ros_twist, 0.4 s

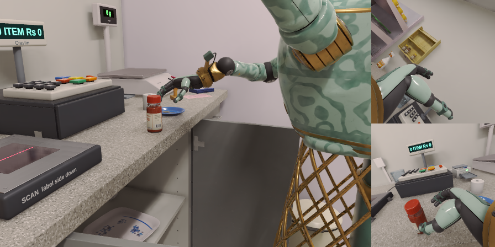R 462 -40 480, 27 79 -55, 95 -32 -1, 55, tips 13 6 104, 18 74 105, 4 73 105. L 385 90 831, 81 -56 19, -53 -83 -19, 81, tips 13 10 103, 18 -89 104, 3 -89 105. Camera 85 753 644, 36 -89 -27, -93 -37 0

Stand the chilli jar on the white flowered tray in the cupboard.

right_twist: {linear: {x: 0.032, y: 0.083, z: -0.060}, angular: {x: 0.00, y: 0.00, z: 0.00}}
right_gripper: {position: 0.040}
right_thumb: {thumb_x: 0.000, thumb_y: 0.014, thumb_z: 0.000}
right_index: {index_x: 0.000, index_y: -0.009, index_z: 0.000}
right_middle: {middle_x: 0.000, middle_y: -0.006, middle_z: 0.000}
left_twist: {linear: {x: 0.001, y: 0.004, z: -0.001}, angular: {x: 0.00, y: 0.00, z: 0.00}}
left_gripper: {position: 0.081}
left_thumb: {thumb_x: 0.000, thumb_y: 0.000, thumb_z: 0.000}
left_index: {index_x: 0.000, index_y: 0.000, index_z: 0.000}
left_middle: {middle_x: 0.000, middle_y: 0.000, middle_z: 0.000}
